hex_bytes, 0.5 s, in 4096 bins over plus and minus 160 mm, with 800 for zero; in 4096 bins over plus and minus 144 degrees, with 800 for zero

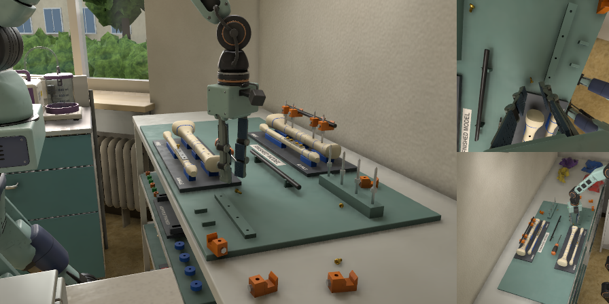R 9 295 830, 0 100 0, -67 0 -74, 34. Base. Camera 357, 0 29 96, 100 0 0

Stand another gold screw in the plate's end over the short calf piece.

8038048378008007F3E0A800800800
